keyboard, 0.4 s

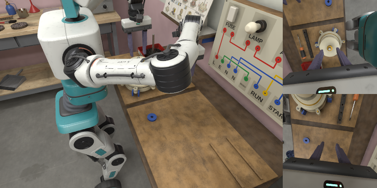R 173 495 622, 1 100 0, 95 -1 32, 50. L -27 438 798, 1 100 0, -94 1 -33, 56. Base. Camera 649, -2 67 74, 100 2 0

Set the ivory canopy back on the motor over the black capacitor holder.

L> a25 r19 w72
